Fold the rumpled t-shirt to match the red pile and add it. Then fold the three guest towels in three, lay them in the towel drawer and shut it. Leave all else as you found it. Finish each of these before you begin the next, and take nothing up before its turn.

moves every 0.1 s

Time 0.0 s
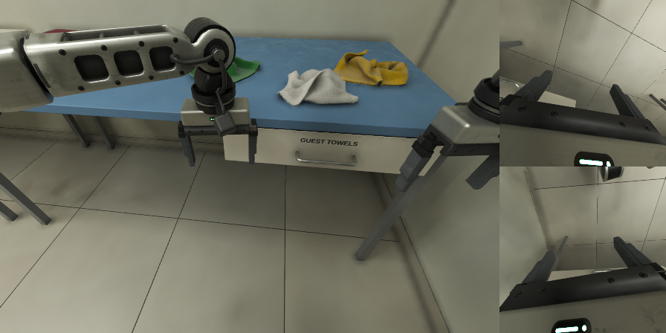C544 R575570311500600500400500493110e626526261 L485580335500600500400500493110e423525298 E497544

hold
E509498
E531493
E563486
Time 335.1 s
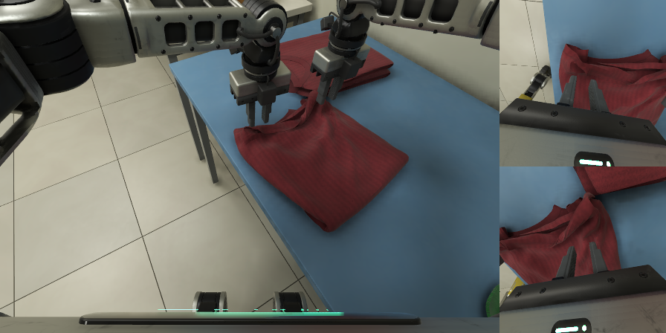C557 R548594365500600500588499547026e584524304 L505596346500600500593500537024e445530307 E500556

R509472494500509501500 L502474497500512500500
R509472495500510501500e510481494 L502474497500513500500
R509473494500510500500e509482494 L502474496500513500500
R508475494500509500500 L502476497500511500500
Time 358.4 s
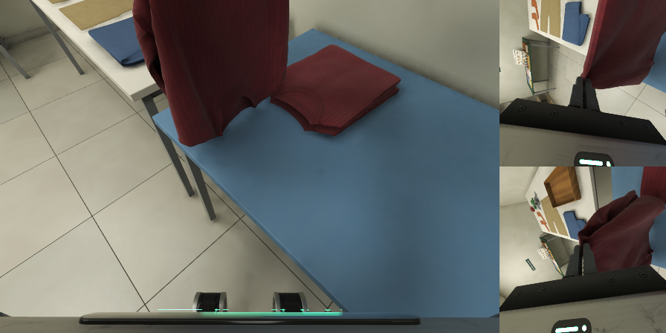C557 R511523390446564555545576454004e579505302 L468523347446564554546576454003e434476285 E500556

hold
hold
L500500500
hold
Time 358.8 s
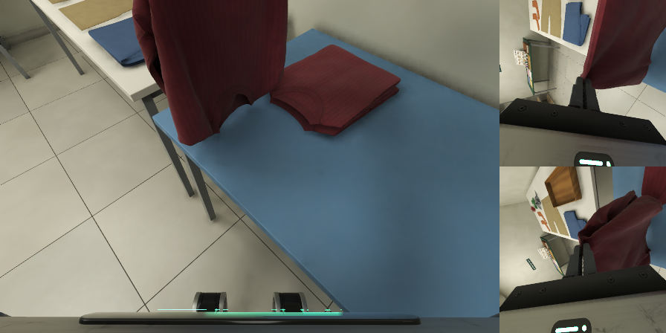C557 R511522390446564555545577454004e579505302 L468522348446564555545577455003e434476285 E500556

hold
L499499500
hold
hold
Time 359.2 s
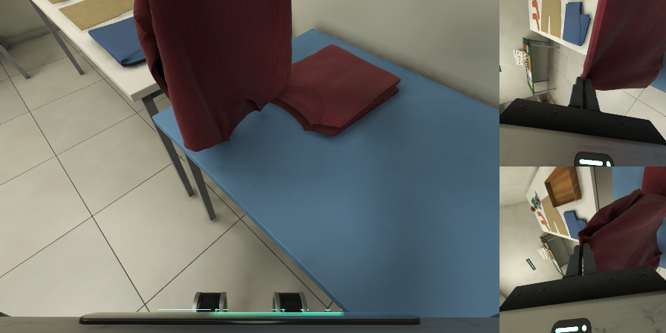C557 R511522390446564555545577454004e579505302 L468522348446564555545577455003e434476285 E500556

hold
hold
hold
hold
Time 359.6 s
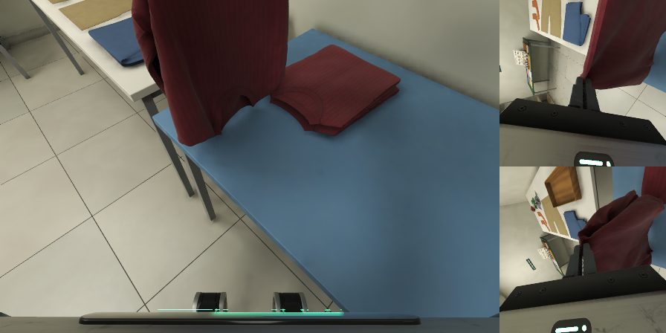C557 R511522390446564555545577454004e579505302 L468522348446564555545577455003e434476285 E500556

hold
hold
hold
hold
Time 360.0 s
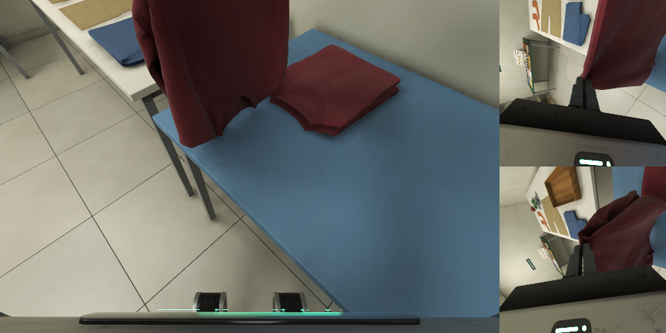C557 R511522390446564555545577454004e579505302 L468522348446564555545577455003e434476285 E500556

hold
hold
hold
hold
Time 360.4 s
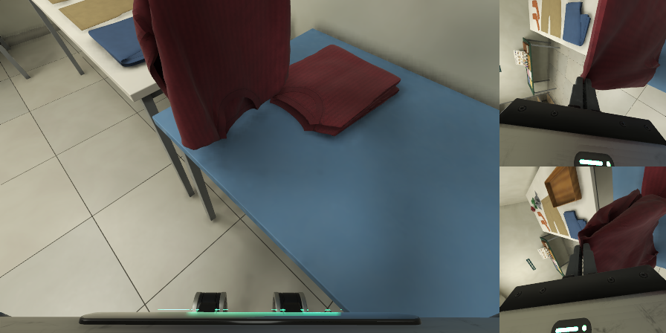C557 R511522390446564555545577454004e579505302 L468522348446564555545577455003e434476285 E500556

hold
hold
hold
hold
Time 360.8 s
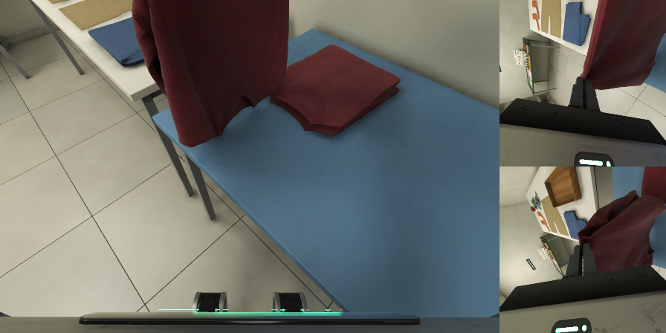C557 R511522390446564555545577454004e579505302 L468522348446564555545577455003e434476285 E500556

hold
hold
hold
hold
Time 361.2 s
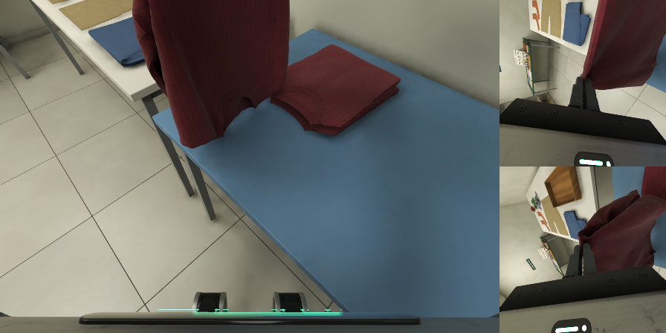C557 R511522390446564555545577454004e579505302 L468522348446564555545577455003e434476285 E500556

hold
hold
R500501500 L500501500
R499509501 L499509502
R497517503 L497517503
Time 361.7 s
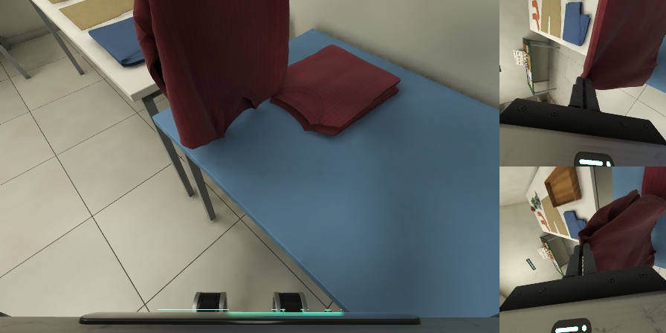C557 R511524391446564555545577454004e580506302 L468524348446564555545577455003e434477286 E500556

R496521505 L496521504
R497520503 L497520503500500500500
R504515495499500499500 L504515495499500499500
R512510488497500498500 L511510488497500498500e505499500
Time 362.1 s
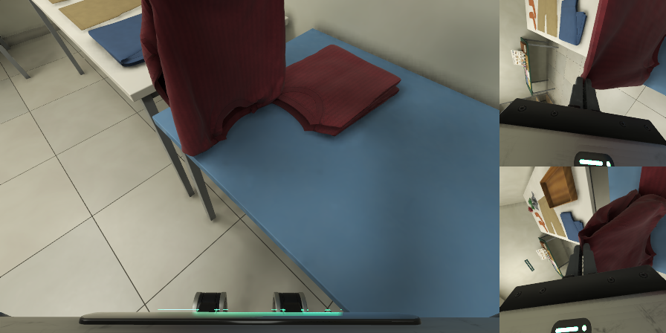C557 R510532391446565554545576454004e581509303 L467532349446565554546576454003e433480288 E500556

R515507485497499497500 L515507484497500497500
R515508484497499497500 L515507484497500497500
R514508485497500497500 L514508485497500497500
R514508485496500496500 L514509485496500497500
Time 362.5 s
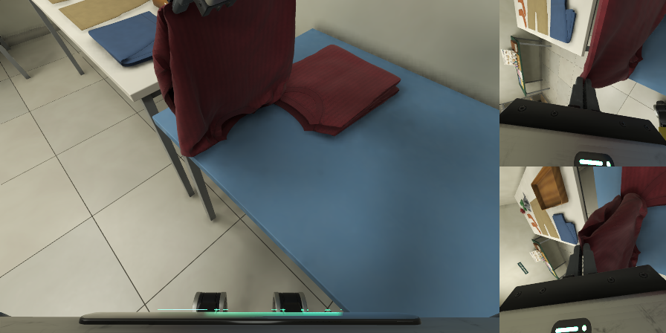C557 R517536384450570551549572451004e588509300 L474536342450570551549572450003e436479288 E500556

R515508484496500496500 L515508485496500497500
R515508485497500497500e514496491 L514508485497500497500
R514509485497500497500 L514510485497500497500
R514511485496500497500 L514511485497500496500
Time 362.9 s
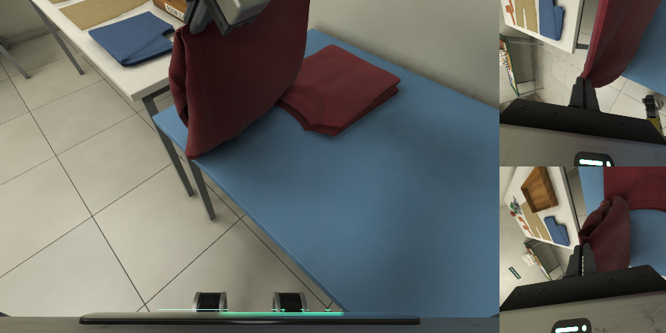C557 R523539379453574548552567447004e594507296 L479539336453574548552567447003e439480290 E500556

R514511486496500497500 L514511485497500496500
R514511486497500497500 L514511485496500497500
R514511485497500497500 L514511486496500497500
R514511485497500497500 L514511486497500497500
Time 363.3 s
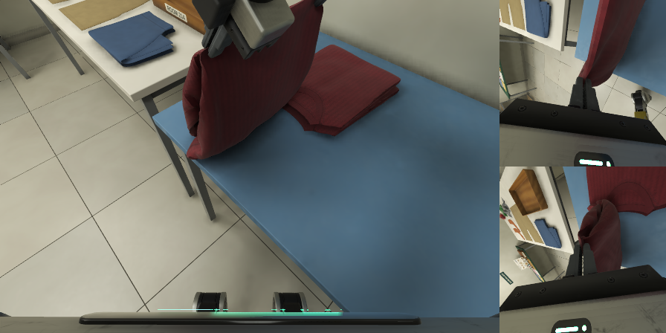C557 R530545371457579544555561444004e600508292 L487545329457579543556561443003e442482291 E500556

R513511485496499497500 L514511485497500497500
R514511485496499497500 L514511485496500497500
R514512486497500496500 L514511486496500497500
R514512486497500496500 L514512485497500496500
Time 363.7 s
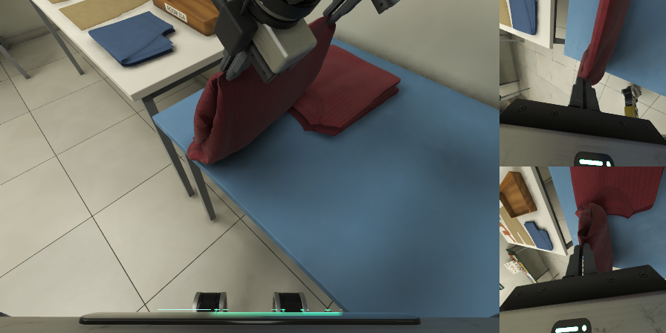C557 R536550365461583540559555441004e605509289 L493550322461583539558555440003e446483293 E500556

R514514485496500496500 L513514485496500496500
R514517485495500496500 L513517486495500496500
R513519486495500496500 L514518486495499496500
R514519486495500495500 L514518485496500495500
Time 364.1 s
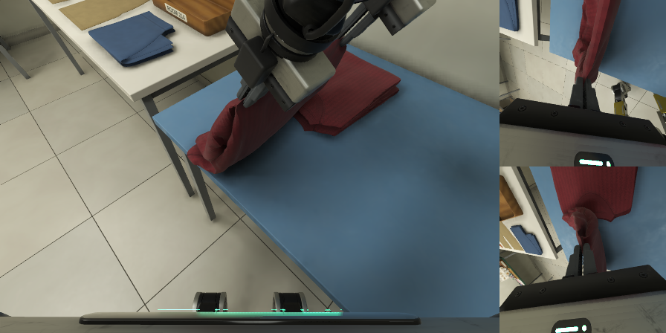C557 R543557359466588534562548438004e609511286 L499557316466588534562548438003e449487295 E500556

R514518485495500495500 L514518485496500495500
R514518485495500496500 L514518485495500495500
R514519486495500496500 L514519485495500496500e508508504
R514519486495500495500 L514519486495500496500e509508503
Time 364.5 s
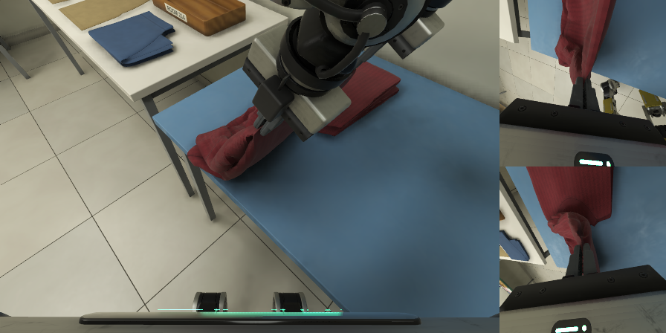C557 R549566352472592528565539434004e612513283 L506566309473592528565539435003e453491297 E500556

R514518485495500495500e505500494 L514518486495500495500
R512516486496500496500 L513516486496500495500
R507510492497500498500 L508510491
R503504497 L502503497499500499500
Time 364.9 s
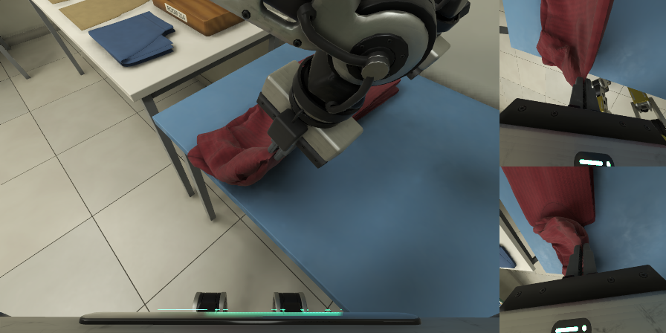C557 R554572347478595522567531432004e614513281 L511572304478595523567532433003e456494299 E500556

L500500500
R500499500500500499500
hold
hold
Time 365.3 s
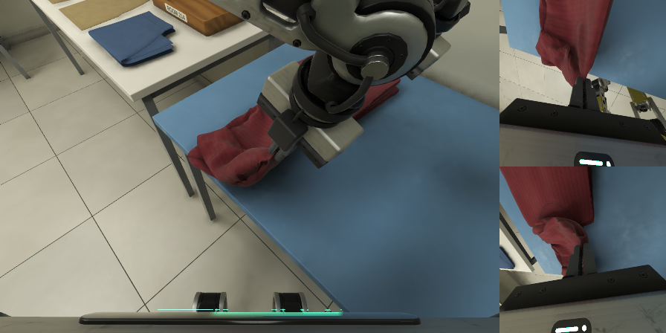C557 R554572347478595522567531432004e614513281 L511572304478595522567531433003e456495299 E500556

hold
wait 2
R506509494498500498500 L506509494498500498500
R512519488496500496500 L512518488495500496500
R515522486495500495500 L515521487494500495500
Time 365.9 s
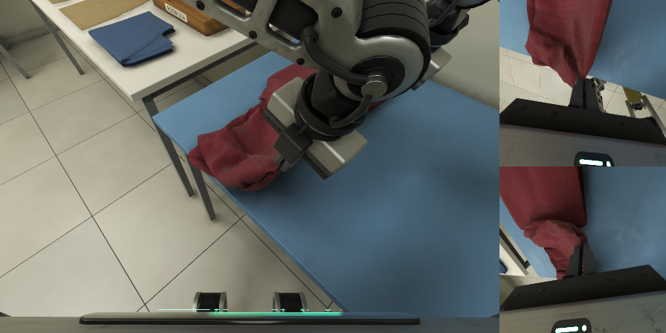C557 R558578344482597518568525431004e615514280 L514577301482597518568525431003e457497300 E500556

R514521487494500495500 L514521487495500495500
R513521486494500495500 L514521486495500494500
R514521486494500494500 L514521486495500494500
R515520486494500494500 L514521486495500495500
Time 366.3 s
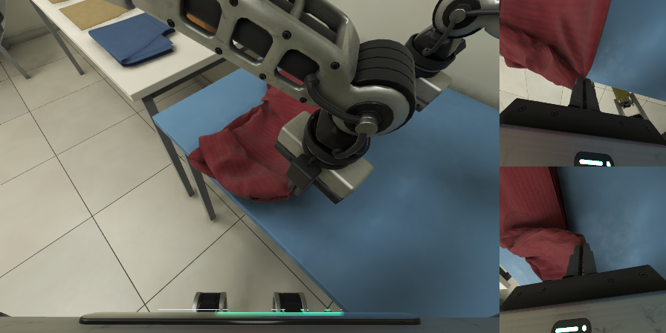C557 R564587338491599509570513430004e616517279 L521587295490599510570514430003e460504302 E500556

R514520487495500495500 L514520486494500495500
R513521488495500495500 L513520488494500494500
R512521489495499495500 L512521489495500494500
R510521490495499495500 L511521489495500495500
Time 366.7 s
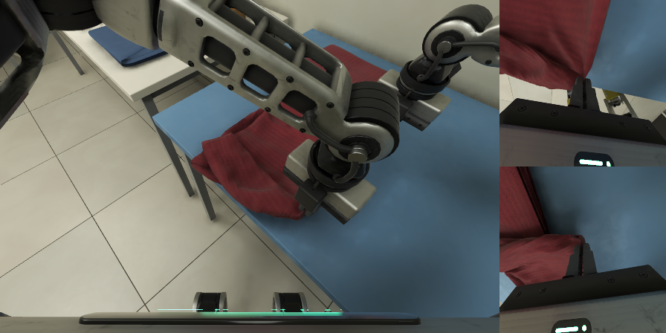C557 R570596332498600502571503430004e616520279 L527596289498600502571503429003e463512304 E500556

R510521490494500495500e496503506 L512520489495499495500
R511521490494500494500e495502507 L512521489495499495500
R511520490495499494500e496504506 L511521488494500494500
R511520489495499495500e497505504 L511520488494500494500
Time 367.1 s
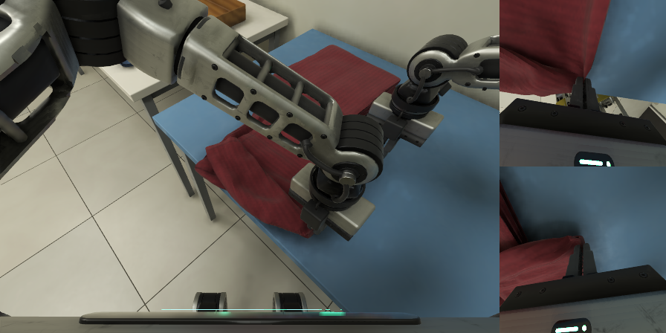C557 R575606328507600494571491430004e615522282 L532606284506600494571491430003e465521305 E500556

R510519490495500496511 L510519490495499495512
R506511494497500497500 L507511494
R501503498 L502503498
hold
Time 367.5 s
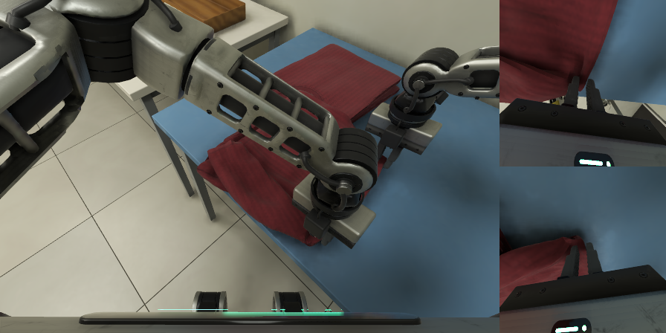C557 R577609326510599490571486431015e614522283 L534609282510599491571487431015e465525305 E500556

L500500500
hold
R500500500
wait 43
R500500500500500500515 L500500500500500500515
hold
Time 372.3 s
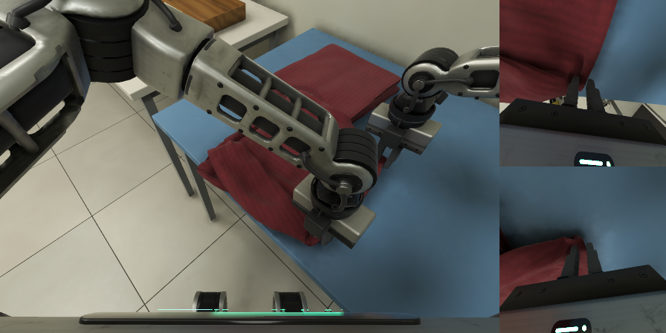C557 R577609326510599490571486431019e614522283 L534609282510599491571486431026e465525305 E500556

hold
hold
R500499500 L500498500
R499491501501500501500 L499490501501500501500
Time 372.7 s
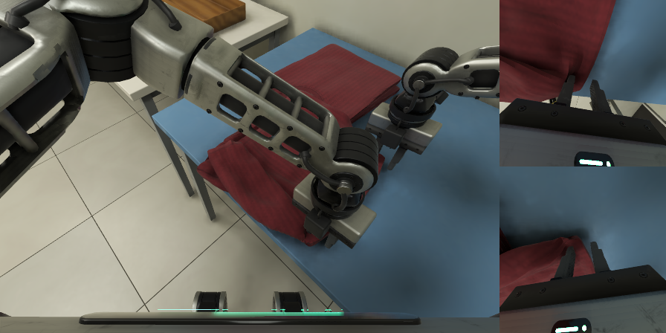C557 R577609326510599490571486431030e614522283 L534609282510599491571486431030e465525305 E500556

R498482503502500502500 L497482503502500501500
R497478503502500502500 L497478503502500502500
R497477503502500502500 L497478503502500502500
R498478503502500502500 L498478503502500502500
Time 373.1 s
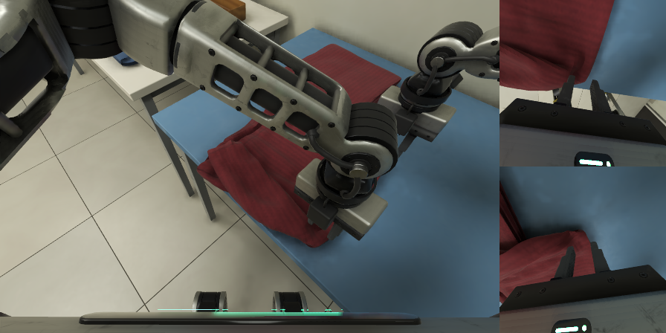C557 R576599327507600494571491431030e616519280 L533599284507600494571491431030e464519304 E500556

R498478503502499502503 L496478504502499502503
R498477505501494502500 L485478511501493502500
R499477507501488502500 L473479520501487502504
R499477508501485501500 L468479523500484502500
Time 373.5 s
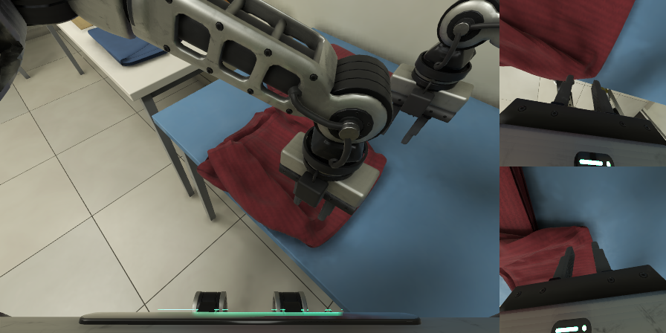C557 R575588330504600497580495440033e617517278 L525589290505600497580494441035e457512305 E500556

R500477508500485501505 L469479523500483502503e466481500
R500477508500486501500 L469479523501484502500
R499477508501486501500 L468479523501484502500
R500477508501485501500 L468479523500483502500
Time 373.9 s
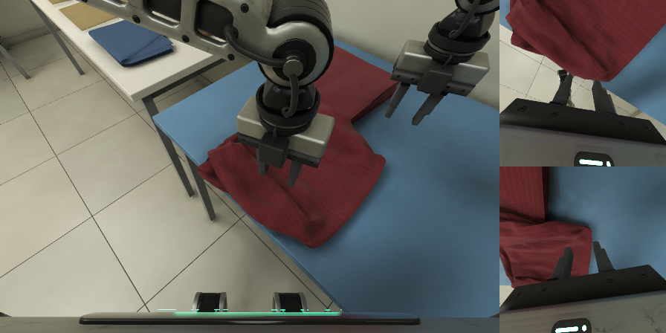C557 R575580333503600498590496457038e617514278 L512581299503600498592496460038e441505304 E500556

R500477508501485502505 L469479523500483501505
R499477508500486502500 L469479523501484501500
R499477508500486501503 L468479523501484502503
R499477508501485501500 L468479523500484502500
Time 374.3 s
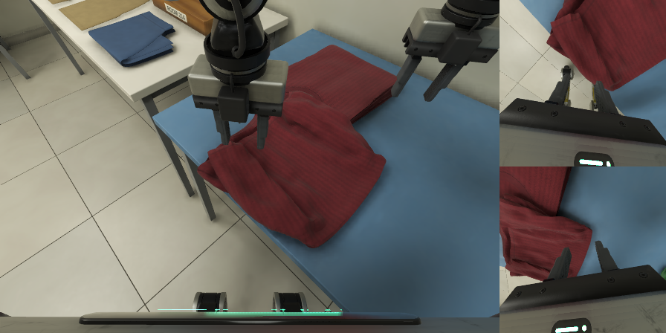C557 R574568337501600499598499481046e616511278 L496570310502600500599498488046e427500299 E500556

R500479508501486501500 L470480521500485502500
R500487505500492501500 L482488513500491502500
hold
hold
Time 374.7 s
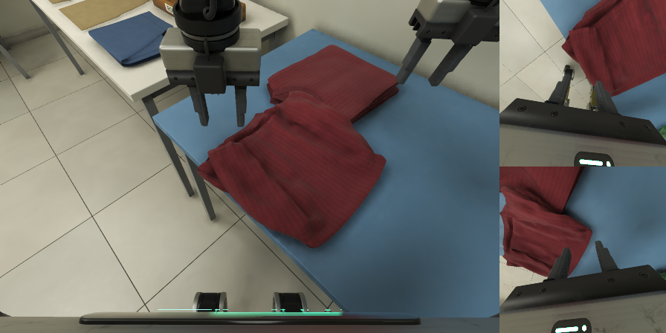C557 R574564339500600500600500491046e615510279 L489566314500600500600500499046e421498296 E500556

hold
R488505508501493497500e490496511 L498506505499494499500
R476511516501486495500e479494523 L496513510498487499500
R471513520501484494500 L494516512497485499500
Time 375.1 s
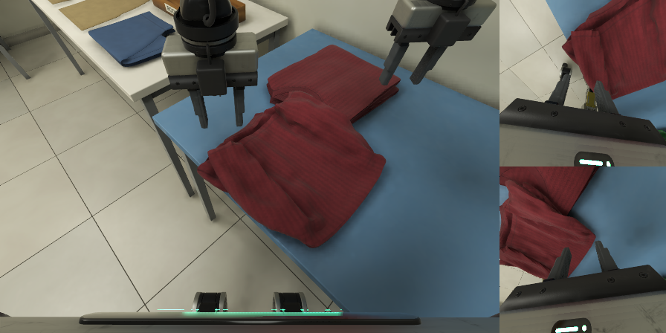C557 R567567343505600501600495505046e610508284 L488570317501600498599499512046e420500297 E500556

R472512520501484494500 L496514512497486499500
R472512519501484494500 L497514511497486499500
R472512519502484494500 L496514511497486498500
R471512519502484494500 L495514512497485498500
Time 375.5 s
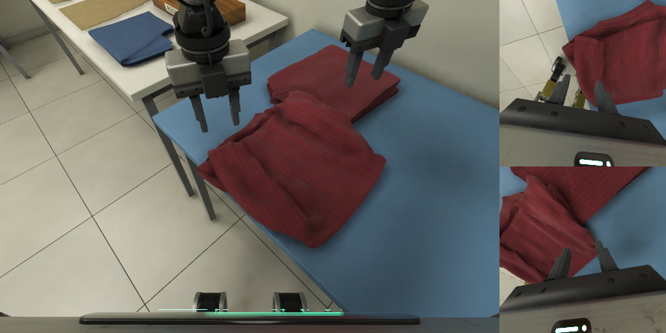C557 R555572351514599505595485529046e597509295 L486576322505600493594498534046e419504298 E500556

R471512519501484494500 L496514512497485499500
R472512519501484495500 L497515511497486499500
R472512519502484495500 L496515511497486499500e500507502
R472511519502484494500 L496514512497486499500e501506502
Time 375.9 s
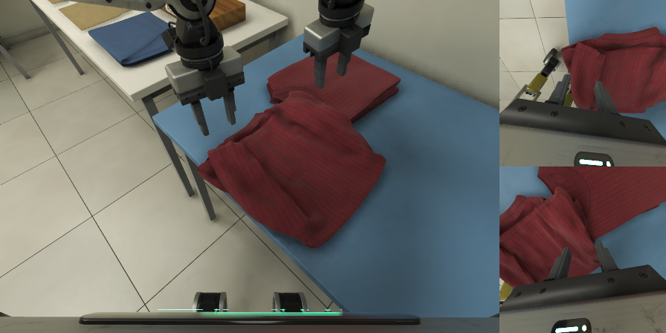C557 R542578360520597511583477551046e583511303 L484583327508599490584499554046e419508299 E500556

R471511520501484494500 L496513512498486499500
R471512520501484494500 L496514512498486499500
R473513519502486495500 L496515511497487499500
R481519516502491496500 L498518507497492498500
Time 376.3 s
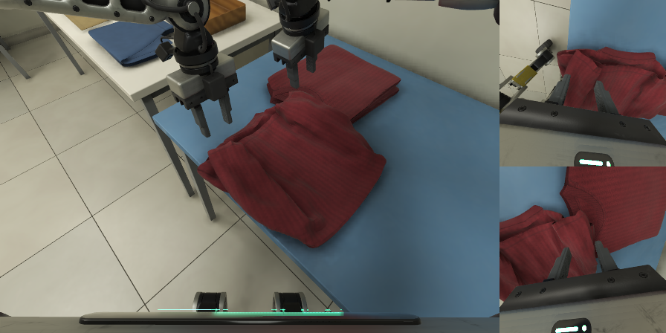C557 R531582367525595517569470566046e567516308 L483588332512599488573500569046e419512300 E500556

R490525512502497497500 L499521502
R494527511 L499522501499499499500
R494525510502500499500 L500520501499500499500
R496516506 L500512500499500499500
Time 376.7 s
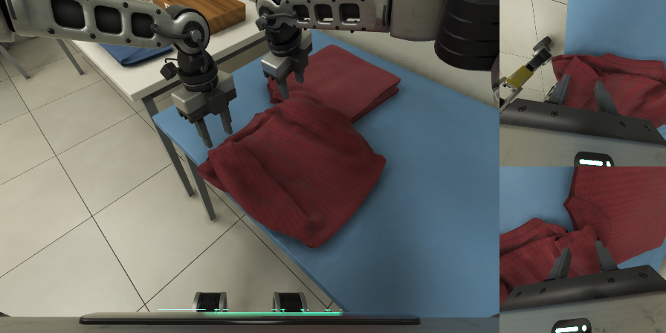C557 R526595372528594520565466568046e558524309 L482598333514598485571500570046e420518302 E500556

L500504500
L500500500
hold
R500501501 L500501500
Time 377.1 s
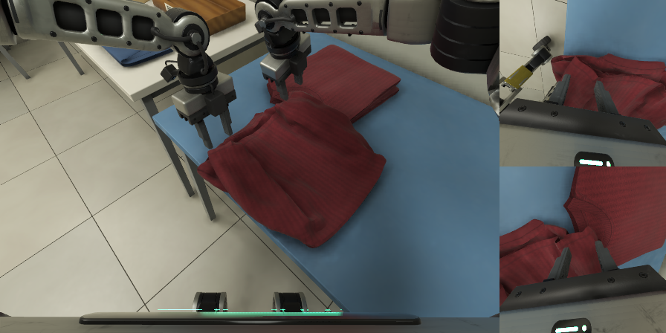C557 R526595373528594521565466567046e557524309 L482599333515598485571500571046e419519302 E500556

R501507502 L501507499
R502515502 L501513498
R503518502 L501516498
R503517503 L501516497
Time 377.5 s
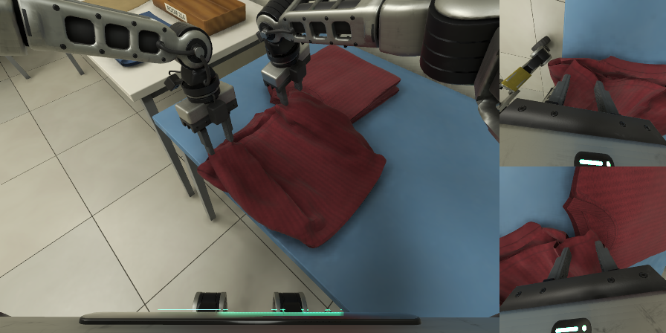C557 R527600373528594520566466567046e556528309 L483603332515598485571500571046e420521302 E500556

R503517503 L502516497
R503516503 L502516498
R503517502 L501517498
R503516502 L501515498
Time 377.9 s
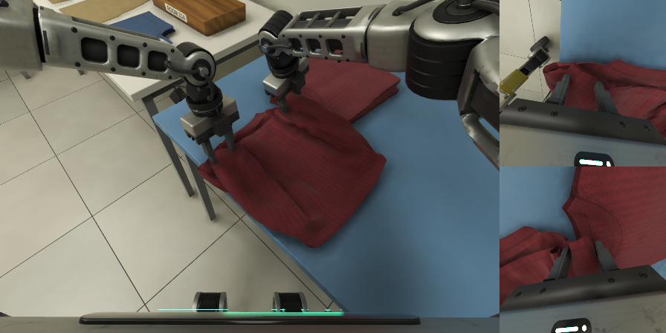C557 R528608375528594520565466568046e555533309 L484612331515598485571500571046e422525303 E500556

R503511502 L501509499
R502507501500500500497
R502506501500500500490
L500501500500500500491
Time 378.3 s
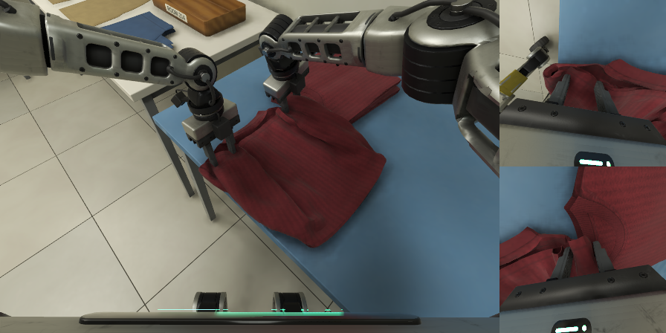C557 R529609375528594521566465567039e554534309 L484613331515598485571500571046e422527304 E500556

hold
hold
hold
R501505500499500500490 L500500501500501500493
R501505500499500500490
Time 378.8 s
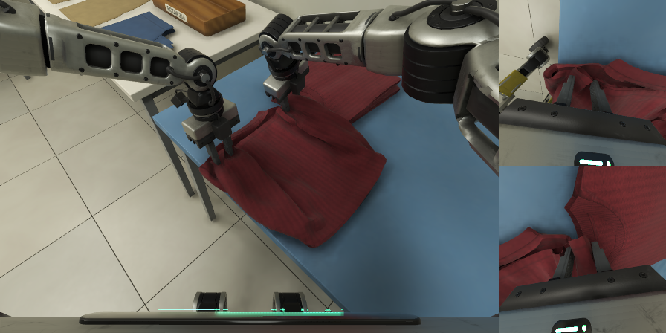C557 R529609376528594521566465567033e554534309 L484613331515598486571500570030e422527304 E500556

hold
R501506499499499500490 L500501501500499500492
hold
L500501500
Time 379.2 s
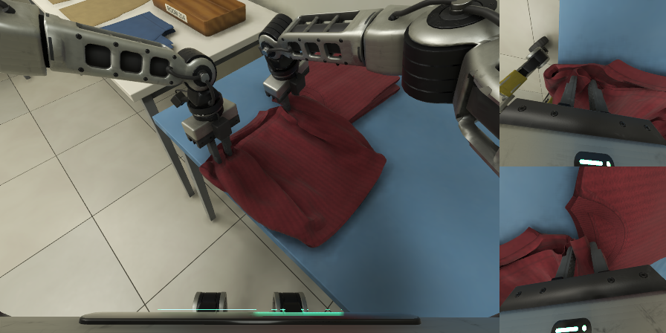C557 R529609376528593522566465567028e554534309 L484613331515598486571499571022e422527304 E500556

hold
hold
R500506499498499501490 L500500501499500500492
hold
R500507499499499500490
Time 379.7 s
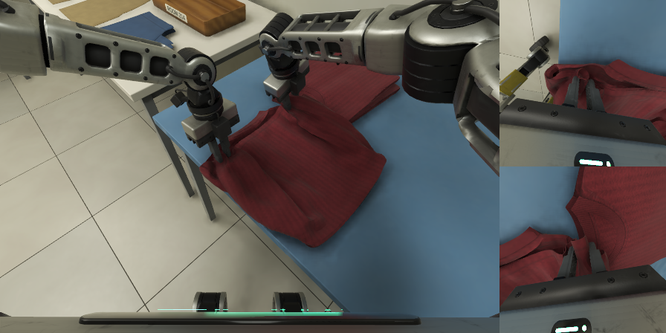C557 R529608376528594521566465567023e554534309 L484613331515598485571500571015e422527304 E500556

hold
R501508498498499500491 L500501501500500500494
hold
hold
